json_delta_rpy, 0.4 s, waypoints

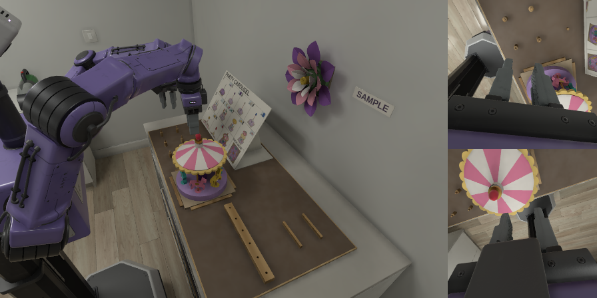R 488 -62 322, 0 0 -100, -22 -98 0, 36. L 492 229 253, 0 0 -100, 84 -55 0, 30. Camera 280 -686 755, 35 70 -63, 89 -45 -1

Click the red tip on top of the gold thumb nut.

{"right": {"position": {"x": -42.0, "y": -64.9, "z": -0.5}, "rotation": {"roll": -0.2, "pitch": 0.4, "yaw": 0.0}}, "left": {"position": {"x": -0.2, "y": -0.5, "z": 0.2}, "rotation": {"roll": 0.1, "pitch": 0.0, "yaw": 0.0}}}
